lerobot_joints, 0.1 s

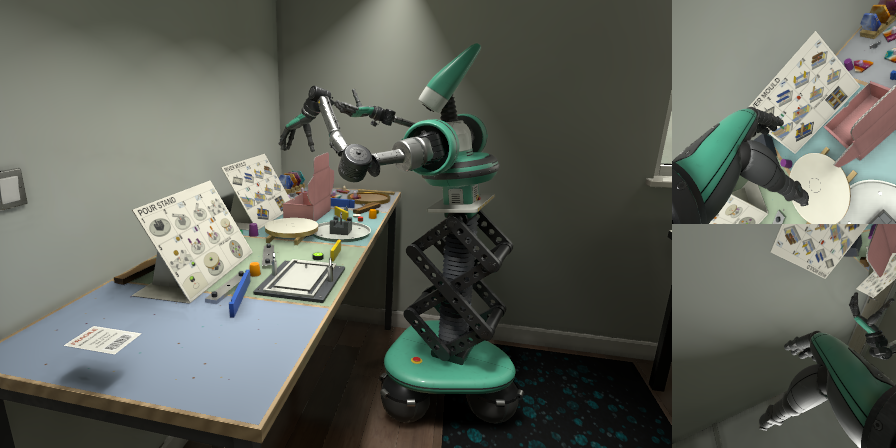R joints 81 65 -59 117 -6 -7 -57, 597 -140 494, 64 19 75, 33 81 -49, 96, tips 15 -12 123, 21 106 124, 4 106 125, -13 107 122, -28 104 102. L joints 78 62 -34 105 68 -98 29, 532 321 321, 0 0 -100, -100 0 0, 96, tips 15 12 123, 21 -106 124, 4 -106 125, -13 -107 122, -28 -104 102. Torso joints 242. Base. Camera -488 1746 546, 49 -82 -29, -86 -52 0
{"right_j1.pos": 80.7, "right_j2.pos": 64.7, "right_j3.pos": -59.0, "right_j4.pos": 116.5, "right_j5.pos": -6.3, "right_j6.pos": -7.2, "right_j7.pos": -57.3, "right_grip.pos": 100, "right_thumb_x.pos": 15.1, "right_thumb_y.pos": -12.1, "right_thumb_z.pos": 123.1, "right_index_x.pos": 21.1, "right_index_y.pos": 105.7, "right_index_z.pos": 124.2, "right_middle_x.pos": 4.0, "right_middle_y.pos": 106.3, "right_middle_z.pos": 125.3, "right_ring_x.pos": -12.5, "right_ring_y.pos": 106.7, "right_ring_z.pos": 121.6, "right_little_x.pos": -28.1, "right_little_y.pos": 104.4, "right_little_z.pos": 102.2, "left_j1.pos": 77.6, "left_j2.pos": 61.8, "left_j3.pos": -34.0, "left_j4.pos": 105.0, "left_j5.pos": 67.7, "left_j6.pos": -97.9, "left_j7.pos": 29.0, "left_grip.pos": 100, "left_thumb_x.pos": 15.1, "left_thumb_y.pos": 12.0, "left_thumb_z.pos": 123.1, "left_index_x.pos": 21.1, "left_index_y.pos": -105.7, "left_index_z.pos": 124.2, "left_middle_x.pos": 4.0, "left_middle_y.pos": -106.2, "left_middle_z.pos": 125.3, "left_ring_x.pos": -12.5, "left_ring_y.pos": -106.9, "left_ring_z.pos": 121.5, "left_little_x.pos": -28.1, "left_little_y.pos": -104.4, "left_little_z.pos": 102.2, "t1.pos": 241.5, "forward.pos": 0.0, "left.pos": 0.0, "turn_left.pos": 0.0}

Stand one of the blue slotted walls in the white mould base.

{"right_j1.pos": 79.5, "right_j2.pos": 66.1, "right_j3.pos": -55.0, "right_j4.pos": 118.7, "right_j5.pos": 11.2, "right_j6.pos": -24.9, "right_j7.pos": -40.1, "right_grip.pos": 100, "right_thumb_x.pos": 14.9, "right_thumb_y.pos": -12.0, "right_thumb_z.pos": 123.1, "right_index_x.pos": 21.1, "right_index_y.pos": 105.6, "right_index_z.pos": 124.2, "right_middle_x.pos": 3.9, "right_middle_y.pos": 106.3, "right_middle_z.pos": 125.3, "right_ring_x.pos": -12.6, "right_ring_y.pos": 106.7, "right_ring_z.pos": 121.6, "right_little_x.pos": -28.2, "right_little_y.pos": 104.3, "right_little_z.pos": 102.2, "left_j1.pos": 77.6, "left_j2.pos": 61.8, "left_j3.pos": -34.0, "left_j4.pos": 105.0, "left_j5.pos": 67.7, "left_j6.pos": -98.0, "left_j7.pos": 29.0, "left_grip.pos": 100, "left_thumb_x.pos": 15.1, "left_thumb_y.pos": 12.0, "left_thumb_z.pos": 123.1, "left_index_x.pos": 21.1, "left_index_y.pos": -105.7, "left_index_z.pos": 124.2, "left_middle_x.pos": 4.0, "left_middle_y.pos": -106.2, "left_middle_z.pos": 125.3, "left_ring_x.pos": -12.5, "left_ring_y.pos": -106.9, "left_ring_z.pos": 121.5, "left_little_x.pos": -28.1, "left_little_y.pos": -104.4, "left_little_z.pos": 102.2, "t1.pos": 241.5, "forward.pos": 0.0, "left.pos": 0.0, "turn_left.pos": 0.0}
